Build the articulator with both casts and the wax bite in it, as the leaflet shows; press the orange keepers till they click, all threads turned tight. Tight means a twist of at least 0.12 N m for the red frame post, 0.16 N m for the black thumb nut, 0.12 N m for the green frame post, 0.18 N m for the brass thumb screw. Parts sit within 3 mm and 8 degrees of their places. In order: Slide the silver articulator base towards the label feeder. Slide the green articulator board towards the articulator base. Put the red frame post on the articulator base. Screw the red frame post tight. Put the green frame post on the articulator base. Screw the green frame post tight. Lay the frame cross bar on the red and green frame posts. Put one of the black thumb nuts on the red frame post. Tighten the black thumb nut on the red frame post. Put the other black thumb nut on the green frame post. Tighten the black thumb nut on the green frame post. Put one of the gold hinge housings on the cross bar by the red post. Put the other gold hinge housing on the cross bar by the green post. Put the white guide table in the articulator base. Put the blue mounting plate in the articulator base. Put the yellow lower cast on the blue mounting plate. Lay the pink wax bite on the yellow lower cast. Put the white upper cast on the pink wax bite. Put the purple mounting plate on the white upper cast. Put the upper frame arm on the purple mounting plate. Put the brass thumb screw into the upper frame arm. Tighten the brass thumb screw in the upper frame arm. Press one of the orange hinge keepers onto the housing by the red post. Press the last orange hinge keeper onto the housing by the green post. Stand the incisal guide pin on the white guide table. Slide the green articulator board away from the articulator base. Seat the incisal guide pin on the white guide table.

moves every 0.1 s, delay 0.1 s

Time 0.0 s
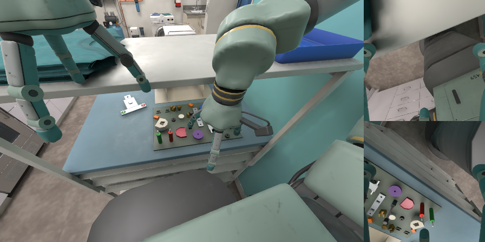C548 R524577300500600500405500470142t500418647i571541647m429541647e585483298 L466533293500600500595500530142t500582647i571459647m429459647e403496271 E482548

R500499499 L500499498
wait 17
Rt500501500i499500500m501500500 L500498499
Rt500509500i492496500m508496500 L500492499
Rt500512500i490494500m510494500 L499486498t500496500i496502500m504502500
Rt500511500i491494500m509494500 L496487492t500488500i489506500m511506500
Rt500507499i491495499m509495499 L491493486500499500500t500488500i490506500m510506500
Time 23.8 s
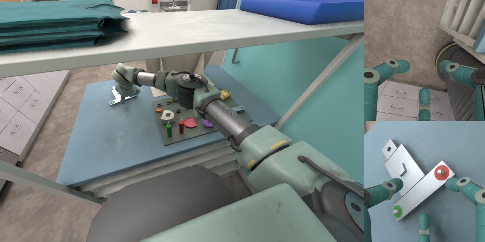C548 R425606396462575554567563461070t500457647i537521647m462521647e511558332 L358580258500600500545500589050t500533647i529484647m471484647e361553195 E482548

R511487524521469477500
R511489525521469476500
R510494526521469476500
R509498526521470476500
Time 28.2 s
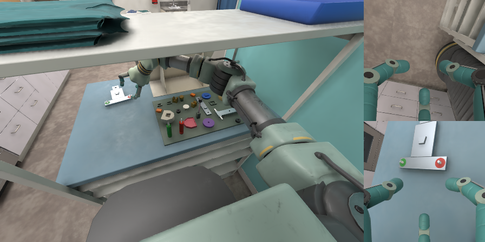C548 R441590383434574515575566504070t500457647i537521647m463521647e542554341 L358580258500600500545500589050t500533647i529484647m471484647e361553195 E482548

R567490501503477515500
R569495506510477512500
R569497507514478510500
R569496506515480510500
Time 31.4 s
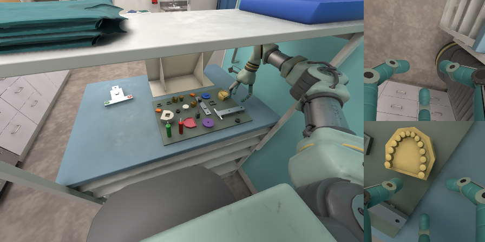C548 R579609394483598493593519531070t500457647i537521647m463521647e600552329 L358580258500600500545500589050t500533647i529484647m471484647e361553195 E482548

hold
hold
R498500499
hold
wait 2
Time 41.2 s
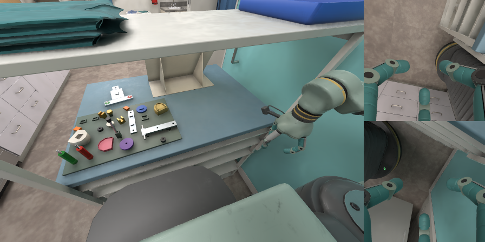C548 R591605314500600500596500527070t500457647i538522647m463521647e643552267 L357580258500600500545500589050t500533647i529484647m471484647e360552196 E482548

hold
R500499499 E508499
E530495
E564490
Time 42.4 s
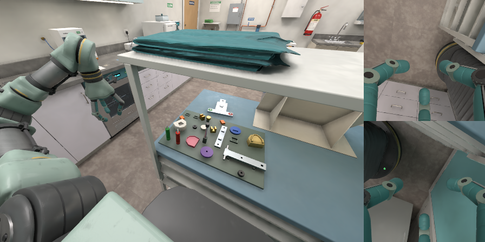C540 R623607215500600500583500444070t500457647i538522647m463521647e621555146 L429582358500600500597500523050t500533647i529484647m471484647e384555315 E532540

hold
hold
hold
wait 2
B499501498
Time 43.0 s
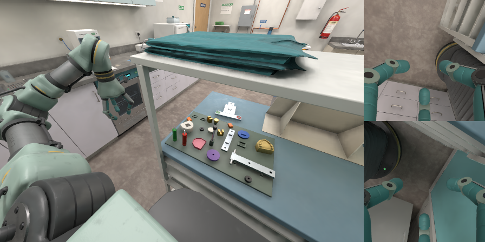C540 R623607211500600500581500441070t500457647i538522647m463521647e617555141 L434582360500600500598500520050t500533647i529484647m471484647e387555319 E534540

B498504495
B496508491
L498499499 B494513486
B492518481
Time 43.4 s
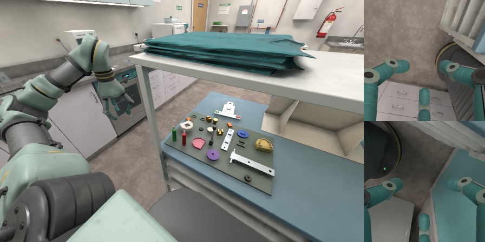C540 R622608211500600500581500441070t500457647i538522647m463521647e617555142 L434582360500600500598500520050t500533647i529484647m471484647e387555319 E534540

B490524475
B489528471
B487532466
B485536462
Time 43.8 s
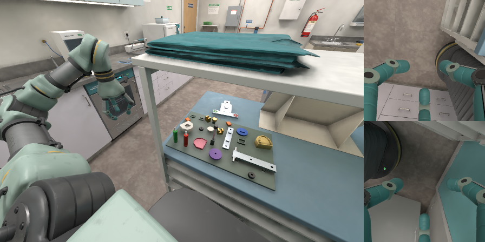C540 R622607211500600500581500441070t500457647i538522647m463521647e619555142 L434582360500600500598500520050t500533647i529484647m471484647e387555318 E534540

B484540457
B483544453
B481548449
B479552445
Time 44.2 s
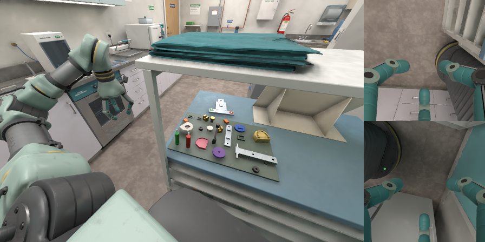C540 R622608211500600500581500441070t500457647i538522647m463521647e621555143 L434582360500600500598500520050t500533647i529484647m471484647e388555317 E534540

B478556441
B478559438
B477561435
B476564433
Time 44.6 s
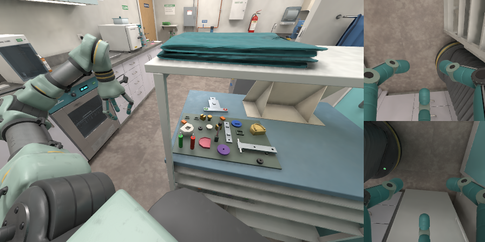C540 R623608211500600500581500441070t500457647i538522647m463521647e622555144 L435582360500600500598500520050t500533647i529484647m471484647e388555317 E534540

B475566430
B474568428
B474570426
B474572425
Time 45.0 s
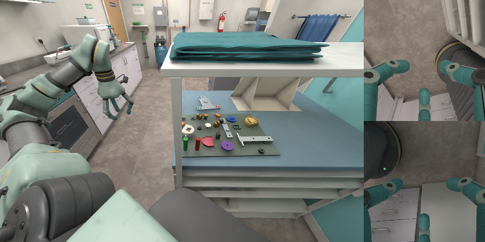C540 R623608211500600500581500441070t500457647i538522647m463521647e623555144 L435582360500600500598500520050t500533647i529484647m471484647e388555316 E534540

B473573424
B473573423
B473574423
B473574423
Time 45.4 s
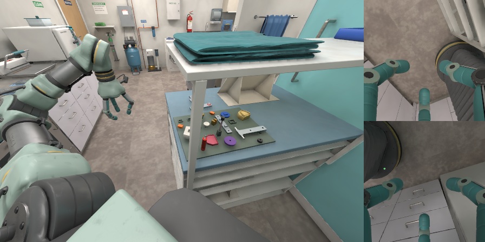C540 R623607211500600500581500441070t500457647i538522647m463521647e624555144 L435582361500600500598500520050t500533647i529484647m471484647e389555316 E534540

B473574423
B473573423
B473572424
B474571425
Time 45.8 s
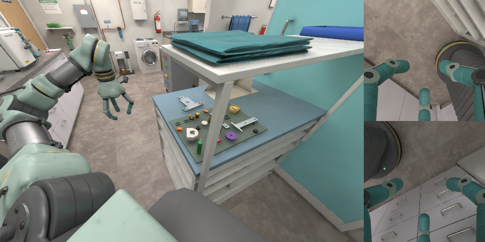C540 R623607211500600500581500441070t500457647i538522647m463521647e624555144 L435582360500600500598500520050t500533647i529484647m471484647e389555316 E534540

B475570427
B475568429
B475565431
B476563433
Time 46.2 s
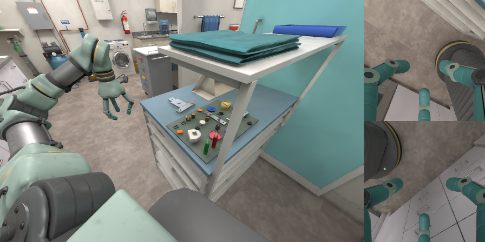C540 R623607211500600500581500441070t500457647i538522647m463521647e623555144 L435582360500600500598500520050t500533647i529484647m471484647e389555316 E534540

B477561436
B478558439
B479554443
B480551446
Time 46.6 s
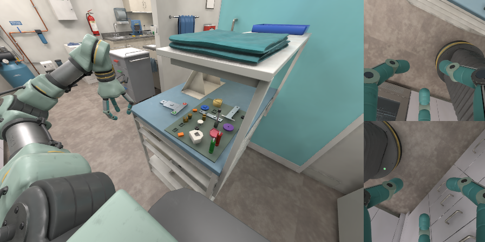C540 R623607211500600500581500441070t500457647i538522647m463521647e623555143 L435582360500600500598500520050t500533647i529484647m471484647e389555317 E534540

B481547450
B483543454
B485539458
B486535463
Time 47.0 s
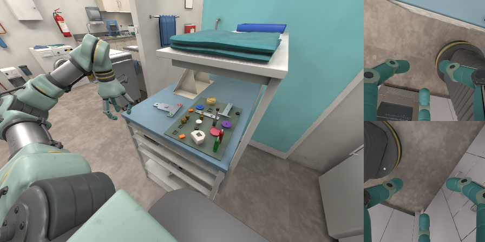C540 R623607211500600500581500441070t500457647i538522647m463521647e621555143 L435582360500600500598500520050t500533647i529484647m471484647e389555318 E534540

B487531467
B489526472
B491522477
B493517482
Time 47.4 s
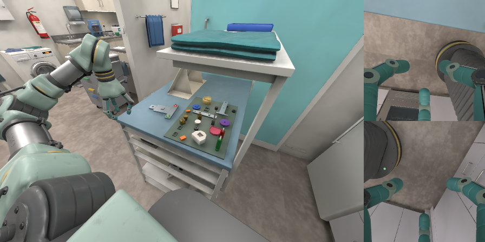C540 R623607211500600500581499441070t500457647i538522647m463521647e620555142 L435583360500600500598500520050t500533647i529484647m471484647e388555318 E534540

B494512487
B497507492
hold
hold
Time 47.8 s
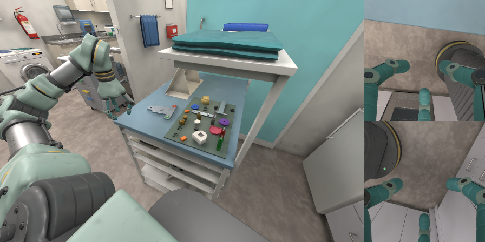C540 R623607211500600500581500441070t500457647i538522647m463521647e618555141 L435582360500600500598500520050t500533647i529484647m471484647e388555319 E534540

hold
hold
hold
hold
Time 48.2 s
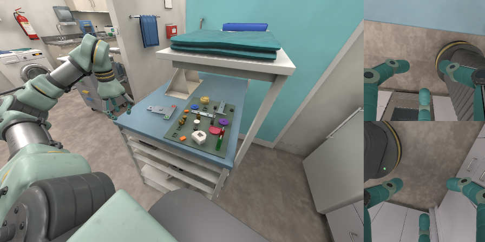C540 R623608211500600500581500441070t500457647i538522647m463521647e617555141 L434582360500600500598500520050t500533647i529484647m471484647e387555319 E534540

hold
hold
hold
B503503498
B512511494
